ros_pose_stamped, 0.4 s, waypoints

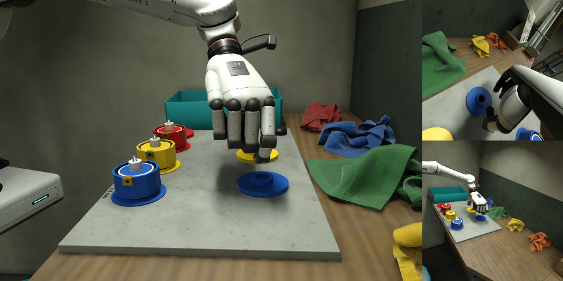R 725 158 872, -1 0 -100, 60 -80 0, 28, tips 23 32 156, 23 101 156, 9 62 105, -14 57 94, -30 55 85. Base. Camera 898 -397 1095, -40 87 -30, 92 40 -5
pose: {position: {x: 0.7249, y: 0.1575, z: 0.8725}, orientation: {x: 0.948, y: 0.319, z: -0.004, w: 0.001}}
gripper: {position: 0.0279}
thumb: {thumb_x: 0.0232, thumb_y: 0.0320, thumb_z: 0.1560}
index: {index_x: 0.0234, index_y: 0.1006, index_z: 0.1559}
middle: {middle_x: 0.0089, middle_y: 0.0619, middle_z: 0.1051}
ring: {ring_x: -0.0140, ring_y: 0.0570, ring_z: 0.0940}
little: {little_x: -0.0305, little_y: 0.0549, little_z: 0.0849}
base: {forward: 0.0000, left: 0.0000, turn_left: 0.000}

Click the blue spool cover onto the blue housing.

pose: {position: {x: 0.7428, y: 0.1623, z: 0.8572}, orientation: {x: 0.948, y: 0.320, z: 0.000, w: 0.001}}
gripper: {position: 0.0281}
thumb: {thumb_x: 0.0236, thumb_y: 0.0320, thumb_z: 0.1550}
index: {index_x: 0.0233, index_y: 0.1009, index_z: 0.1559}
middle: {middle_x: 0.0088, middle_y: 0.0619, middle_z: 0.1053}
ring: {ring_x: -0.0148, ring_y: 0.0572, ring_z: 0.0938}
little: {little_x: -0.0301, little_y: 0.0548, little_z: 0.0848}
base: {forward: 0.0001, left: 0.0001, turn_left: 0.000}
